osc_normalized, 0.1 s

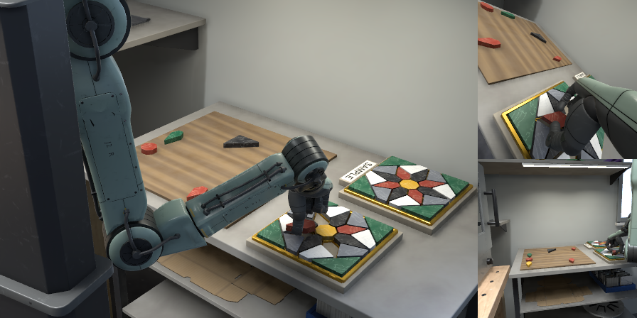R 447 -219 47, 0 0 -100, 98 18 0, 15, tips 23 32 129, 24 78 131, 8 54 76, -13 52 67. Base. Camera -633 -633 821, 78 41 -47, 47 -88 1

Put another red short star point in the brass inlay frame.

[0.000, 0.000, -0.019, 0.000, 0.000, 0.000, 1.00, 0.000, 0.000, 0.000, 0.000, 0.000, 0.000, 0.000, 0.000, 0.000, 0.000, 0.000, 0.000, 0.000, 0.000, 0.000]
